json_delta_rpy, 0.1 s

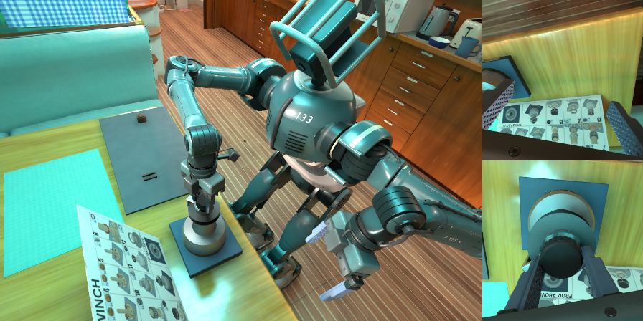R 433 59 207, 1 1 -100, -22 97 1, 44. L 317 358 254, 29 -18 -94, 50 86 -1, 110. Base. Camera 630 449 772, -45 -57 -68, -83 55 9

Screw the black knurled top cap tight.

{"right": {"position": {"x": -0.4, "y": -1.0, "z": 0.0}, "rotation": {"roll": 0.0, "pitch": 0.3, "yaw": -11.7}, "grip": 0.31}}
